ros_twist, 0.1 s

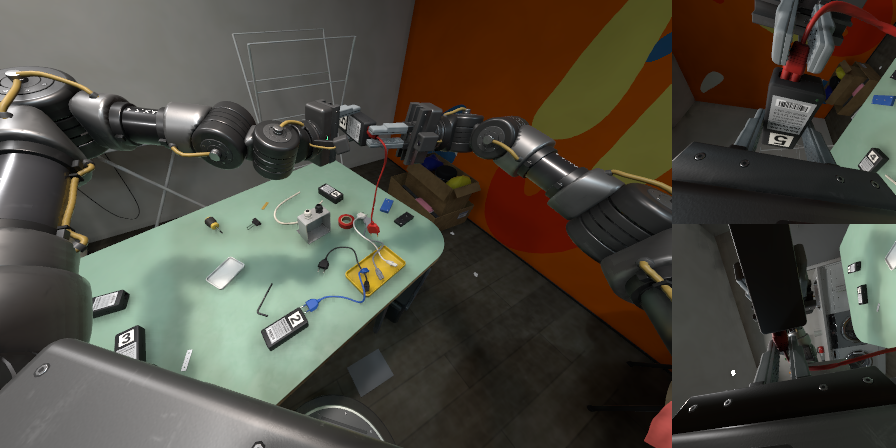R 562 49 416, -51 86 9, -6 7 -100, 14. L 629 108 410, 88 -46 -8, -5 7 -100, 50. Base. Head 14 46. Camera 129 20 613, 67 17 -72, 24 -97 0

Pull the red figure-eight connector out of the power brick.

right_twist: {linear: {x: -0.034, y: -0.025, z: -0.003}, angular: {x: 0.00, y: 0.00, z: 0.00}}
right_gripper: {position: 0.007}
left_twist: {linear: {x: 0.000, y: 0.000, z: 0.000}, angular: {x: 0.00, y: 0.00, z: 0.00}}
left_gripper: {position: 0.040}
cmd_vel: {linear: {x: 0.000, y: 0.000}, angular: {z: 0.00}}
head: {pan: 0.00, tilt: 0.00}
